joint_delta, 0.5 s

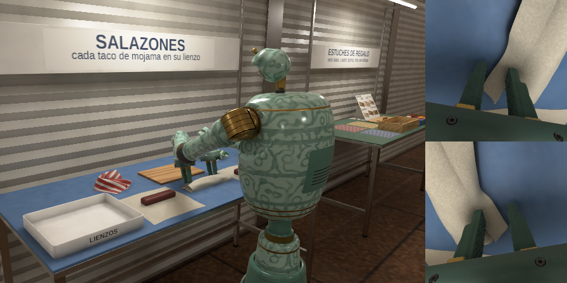R joints 52 -3 -32 55 149 148 59, 497 -83 29, -28 0 -96, 96 1 -28, 28. L joints 60 5 -54 54 103 -132 -2, 500 89 30, -28 0 -96, -96 -2 28, 25. Torso joints 403. Base. Camera -778 1164 643, 70 -68 -24, -69 -72 2

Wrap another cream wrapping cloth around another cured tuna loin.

R478481556531472399543508 L494510502535383592447511 B500500500
